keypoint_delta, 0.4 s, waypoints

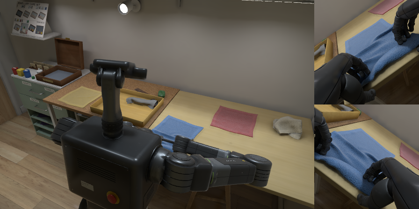R 93 832 843, -12 98 18, 28 -14 95, 37, tips 15 21 124, 21 72 125, 5 73 125, -12 73 122, -27 74 109. L -46 833 891, 22 98 2, -56 14 -82, 36, tips 15 -21 124, 21 -72 125, 4 -73 125, -13 -72 121, -27 -75 109. Base. Camera 1602, 0 54 84, 100 1 0

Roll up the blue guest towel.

R495500492503500505500500497t500500500i500499500m499499500r500500500l500500500 L497500494504499503499501496t501499500i500500500m500501500r500500500l500501500 B500500500
